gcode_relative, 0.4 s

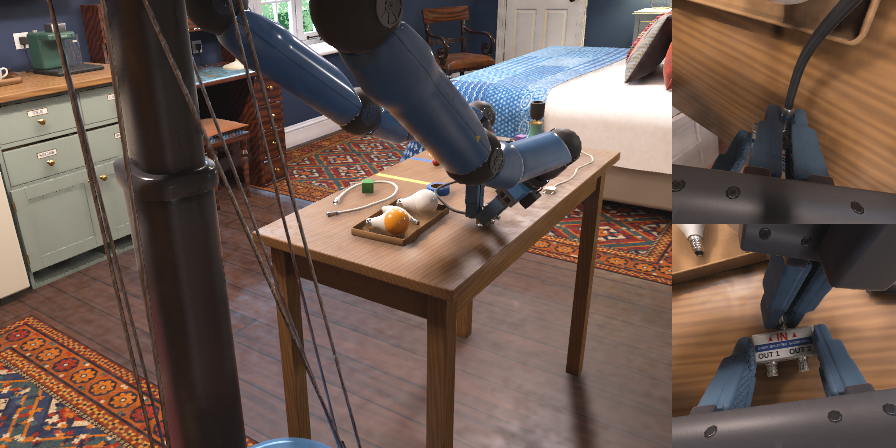R 597 36 32, -22 61 -76, 94 33 -1, 54. L 586 75 25, -37 -35 -86, 83 29 -47, 11. Base. Camera -383 -887 559, 49 78 -38, 84 -55 -5

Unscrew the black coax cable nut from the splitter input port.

T1 G91 G1 X0.0 Y0.0 Z0.0 A0.0 B0.0 C0.0 S44.1
T2 G91 G1 X0.0 Y0.0 Z0.0 A0.0 B0.0 C0.0 S0.0
